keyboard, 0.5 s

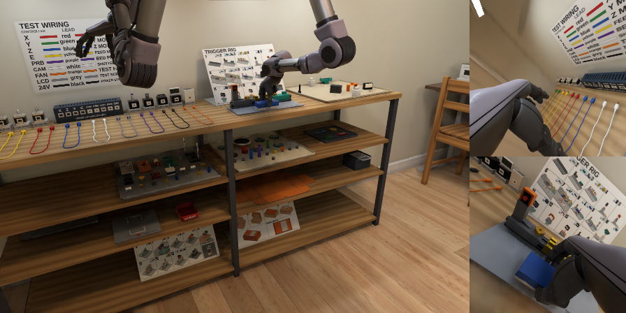R 132 350 1439, -1 100 1, -35 -1 94, 43, tips 16 18 125, 23 76 126, 5 76 126, -12 43 56, -28 40 51. L -496 95 1180, -25 97 -4, 97 25 -6, 96, tips 15 12 123, 26 -105 124, 5 -106 125, -16 -106 122, -40 -102 103. Base. Camera 1236, -2 39 92, 100 5 0

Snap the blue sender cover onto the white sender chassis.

R> a1 r25 z13 thumb -1 -7 0 index 1 7 0 middle 0 7 0 ring 0 -1 5 little 0 -1 3
